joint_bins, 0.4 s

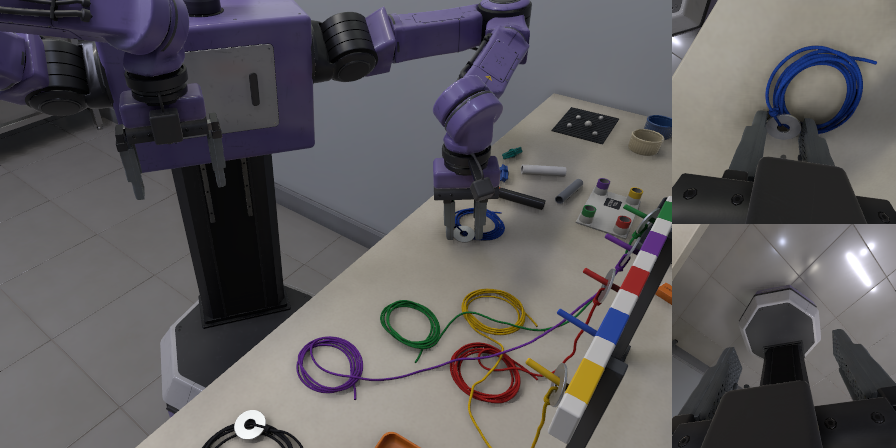R joints 137 37 72 122 97 99 -134, 350 -79 160, 0 0 -100, 0 -100 0, 94. L joints 145 82 34 129 -59 -105 -127, 395 343 15, 5 11 -99, 42 90 12, 34. Torso joints 603. Camera 968 -48 525, -77 23 -60, 29 96 0

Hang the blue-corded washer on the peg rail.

128 128 128 129 128 128 128 255 136 124 132 129 137 121 134 88 128
